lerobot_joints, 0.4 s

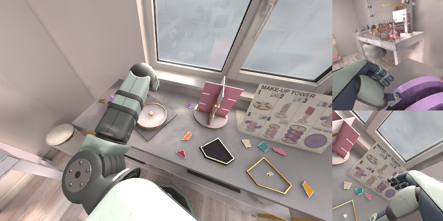R joints 162 44 57 105 77 -22 -34, 463 -248 388, 0 0 -100, 100 0 0, 81, tips 13 -10 103, 18 89 104, 3 90 105, -11 90 102. L joints 112 15 -17 75 68 -47 118, 364 575 127, -8 65 -75, 99 -2 -13, 25, tips 12 -20 104, 18 -58 106, 3 -58 106, -11 -59 103. Torso joints 674. Base. Head 34 50. Camera 118 44 622, 53 36 -77, 56 -83 0
{"right_j1.pos": 161.9, "right_j2.pos": 43.9, "right_j3.pos": 57.2, "right_j4.pos": 104.6, "right_j5.pos": 76.8, "right_j6.pos": -21.7, "right_j7.pos": -33.8, "right_grip.pos": 100, "right_thumb_x.pos": 12.6, "right_thumb_y.pos": -10.3, "right_thumb_z.pos": 103.3, "right_index_x.pos": 17.7, "right_index_y.pos": 89.0, "right_index_z.pos": 104.3, "right_middle_x.pos": 3.3, "right_middle_y.pos": 89.6, "right_middle_z.pos": 105.3, "right_ring_x.pos": -10.5, "right_ring_y.pos": 89.9, "right_ring_z.pos": 102.2, "left_j1.pos": 112.1, "left_j2.pos": 15.0, "left_j3.pos": -16.8, "left_j4.pos": 74.7, "left_j5.pos": 68.3, "left_j6.pos": -47.4, "left_j7.pos": 118.3, "left_grip.pos": 31, "left_thumb_x.pos": 12.4, "left_thumb_y.pos": -20.3, "left_thumb_z.pos": 104.5, "left_index_x.pos": 17.7, "left_index_y.pos": -57.9, "left_index_z.pos": 105.6, "left_middle_x.pos": 3.3, "left_middle_y.pos": -57.8, "left_middle_z.pos": 105.6, "left_ring_x.pos": -10.6, "left_ring_y.pos": -58.7, "left_ring_z.pos": 102.6, "t1.pos": 673.5, "forward.pos": 0.0, "left.pos": 0.0, "turn_left.pos": 0.0, "pan.pos": 34.3, "tilt.pos": 50.0}

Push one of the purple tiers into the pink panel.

{"right_j1.pos": 161.9, "right_j2.pos": 43.8, "right_j3.pos": 57.2, "right_j4.pos": 104.6, "right_j5.pos": 76.8, "right_j6.pos": -21.7, "right_j7.pos": -33.8, "right_grip.pos": 100, "right_thumb_x.pos": 12.5, "right_thumb_y.pos": -10.3, "right_thumb_z.pos": 103.3, "right_index_x.pos": 17.8, "right_index_y.pos": 89.0, "right_index_z.pos": 104.3, "right_middle_x.pos": 3.3, "right_middle_y.pos": 89.6, "right_middle_z.pos": 105.3, "right_ring_x.pos": -10.6, "right_ring_y.pos": 89.9, "right_ring_z.pos": 102.2, "left_j1.pos": 111.0, "left_j2.pos": 15.8, "left_j3.pos": -17.3, "left_j4.pos": 73.4, "left_j5.pos": 67.6, "left_j6.pos": -47.0, "left_j7.pos": 117.9, "left_grip.pos": 31, "left_thumb_x.pos": 12.7, "left_thumb_y.pos": -21.0, "left_thumb_z.pos": 104.7, "left_index_x.pos": 17.7, "left_index_y.pos": -57.8, "left_index_z.pos": 105.6, "left_middle_x.pos": 3.3, "left_middle_y.pos": -57.7, "left_middle_z.pos": 105.7, "left_ring_x.pos": -10.6, "left_ring_y.pos": -58.6, "left_ring_z.pos": 102.7, "t1.pos": 673.5, "forward.pos": 0.0, "left.pos": 0.2, "turn_left.pos": 0.0, "pan.pos": 34.3, "tilt.pos": 50.0}
